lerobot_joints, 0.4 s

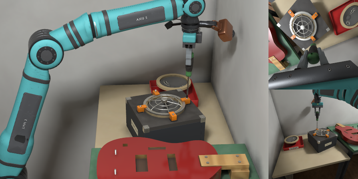R joints 24 15 66 0 98 22, 740 -299 1095, 0 0 -100, 72 69 0, 31. Base. Camera -357 -1456 1814, 52 72 -47, 81 -59 -2
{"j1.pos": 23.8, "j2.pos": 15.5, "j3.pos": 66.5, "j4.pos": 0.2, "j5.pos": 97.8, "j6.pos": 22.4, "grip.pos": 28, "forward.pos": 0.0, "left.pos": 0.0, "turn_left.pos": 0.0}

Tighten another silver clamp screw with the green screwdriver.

{"j1.pos": 23.6, "j2.pos": 15.2, "j3.pos": 67.2, "j4.pos": 0.0, "j5.pos": 97.3, "j6.pos": 85.3, "grip.pos": 20, "forward.pos": 0.1, "left.pos": 0.1, "turn_left.pos": 0.0}
